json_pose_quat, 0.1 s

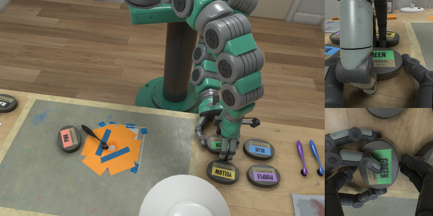R 787 -75 16, 0 0 -100, 98 -18 0, 77, tips 0 -48 145, 12 46 146, -12 47 146. L 780 -82 21, 97 -7 -22, -9 -99 -11, 68, tips 0 47 146, 12 -18 143, -12 -58 146. Camera 1202 -380 747, -62 15 -77, 19 98 5
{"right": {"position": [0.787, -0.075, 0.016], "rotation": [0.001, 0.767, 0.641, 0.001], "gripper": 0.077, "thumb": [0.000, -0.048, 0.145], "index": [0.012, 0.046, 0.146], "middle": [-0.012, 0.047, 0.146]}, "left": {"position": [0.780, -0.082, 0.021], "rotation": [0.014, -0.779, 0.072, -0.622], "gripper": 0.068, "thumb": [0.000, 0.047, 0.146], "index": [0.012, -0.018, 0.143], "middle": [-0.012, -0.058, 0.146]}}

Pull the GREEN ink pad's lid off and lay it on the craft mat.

{"right": {"rotation": [-0.001, 0.767, 0.642, 0.000], "middle": [-0.012, 0.048, 0.146]}, "left": {"position": [0.780, -0.082, 0.022], "gripper": 0.052, "thumb": [0.000, 0.016, 0.140], "index": [0.012, -0.017, 0.143], "middle": [-0.012, -0.017, 0.142]}}
